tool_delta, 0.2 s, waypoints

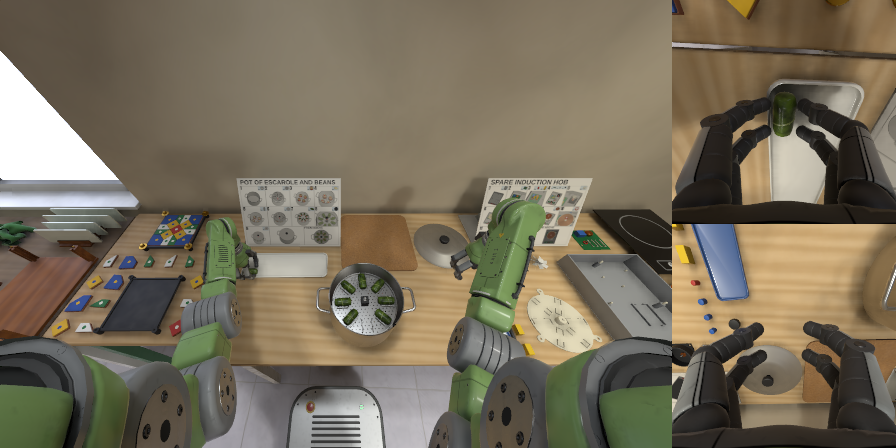R 412 628 343, 0 100 0, -100 0 0, 43, tips 18 -30 146, 18 30 146, -18 30 146, -18 -30 146. L -343 802 443, 7 100 0, -2 0 100, 29, tips 18 22 146, 18 -23 146, -18 -23 146, -18 23 147. Base. Head 0 49. Camera 831, 0 76 65, 100 0 0

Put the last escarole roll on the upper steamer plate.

R500500500500500500501t500500500i500501500m500501500r500500500 L500500500500500500498t500498500i500502500m500502500r500496499 B500500500 E499500
